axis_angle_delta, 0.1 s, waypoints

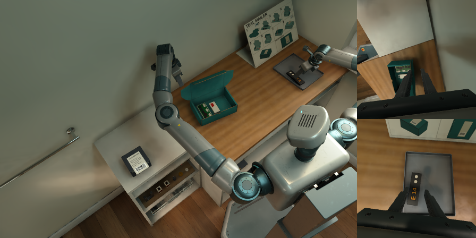R 595 -565 52, 31 2 -95, 7 -100 0, 54. L 779 168 241, -1 -21 -98, 100 0 -1, 30. Base. Camera -189 553 1455, 52 -18 -84, -45 -89 -9

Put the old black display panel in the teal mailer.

right position: -0.2 0.4 0.1; rotation: 0.50 0.86 -0.10 0.2
left position: 0.0 0.0 0.0; rotation: -0.66 -0.57 0.49 0.2
base: 0.0 0.0 0.0
